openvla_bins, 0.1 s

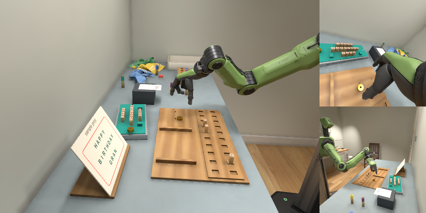R 91 -41 950, -13 89 43, -67 -40 63, 63, tips 15 -3 125, 19 98 126, 5 52 103, -10 40 66. Base. Camera 482, 3 -91 -42

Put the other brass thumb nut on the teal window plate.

128 128 128 128 128 128 188 128 128 128 128 128 128 128 128 128 128 128 128 128 128 128
